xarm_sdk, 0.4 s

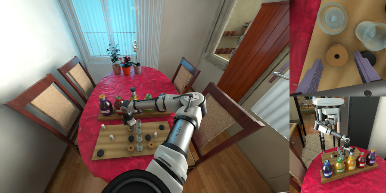R 679 9 823, 1 0 -100, -88 -47 -1, 59. Base. Head -11 40. Camera 253 -17 1469, 75 -15 -64, -20 -98 0
arm.set_servo_cartesian([678.8, 8.9, 822.9, -179.5, -0.5, -62.1])
arm.set_gripper_position(452)
base.move(0.0, 0.0, 0.0)
head.move(-11.4, 40.0)

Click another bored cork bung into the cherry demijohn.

arm.set_servo_cartesian([680.4, 10.7, 793.4, -179.5, -0.5, -62.1])
base.move(0.1, 0.0, 0.0)
